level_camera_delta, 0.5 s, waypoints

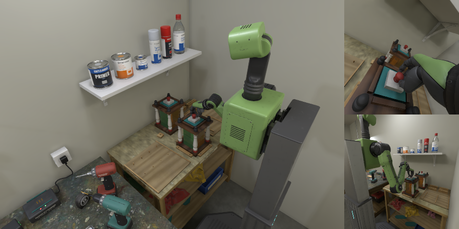R 114 811 1103, -9 98 15, -55 -18 82, 5, tips 13 42 120, 27 72 126, 5 52 121, -10 37 59. Base. Camera 1067, -3 58 81, 100 5 0

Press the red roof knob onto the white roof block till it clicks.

R500497502498500498495t507524487i495478494m500499500r500500500 B500500500
